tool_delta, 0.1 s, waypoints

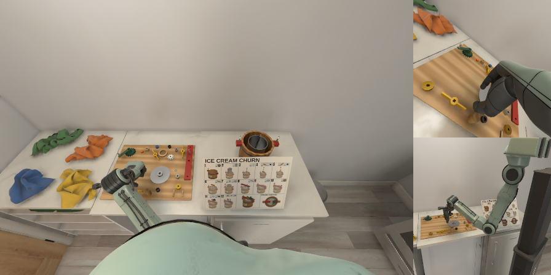R -356 749 375, -4 100 0, -7 -1 100, 23, tips 20 26 148, 20 86 150, 8 52 89, -13 48 79. Base. Head -25 49. Camera 872, 0 75 66, 100 0 0

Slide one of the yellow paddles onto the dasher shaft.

R537484521500497499499t500500500i500500500m500500500r500500499 B501500500 E505500
